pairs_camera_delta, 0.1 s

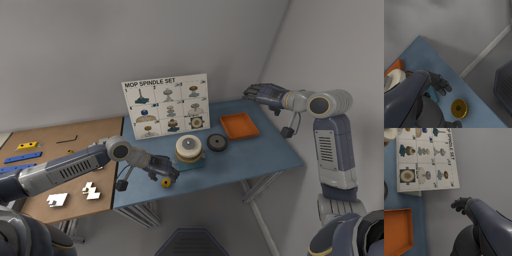R 276 -93 580, 20 7 98, -82 -53 21, 96, tips 15 -23 117, 21 117 118, 4 118 118, -13 118 115, -28 114 95. L -113 209 588, 0 66 75, -100 0 0, 57, tips 15 -11 124, 24 -83 126, 7 -83 126, -10 -41 66, -21 -39 60. Base. Head 0 49. Camera 636, 0 -66 -75

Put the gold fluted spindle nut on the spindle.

R: position x=+0 y=+0 z=+0 thumb thumb_x=+0 thumb_y=+0 thumb_z=+0 index index_x=+0 index_y=+1 index_z=+0 middle middle_x=+0 middle_y=-1 middle_z=+1 ring ring_x=+0 ring_y=-1 ring_z=+0 little little_x=+0 little_y=+1 little_z=+0 | L: position x=+0 y=+3 z=+3 grip=-4 thumb thumb_x=+0 thumb_y=-4 thumb_z=+0 index index_x=+0 index_y=+2 index_z=+0 middle middle_x=+0 middle_y=+2 middle_z=+0 ring ring_x=+0 ring_y=+0 ring_z=+0 little little_x=+0 little_y=-1 little_z=-1 | base forward=+0 left=+0 turn_left=+0.0 | head pan=-0.1 tilt=+0.0
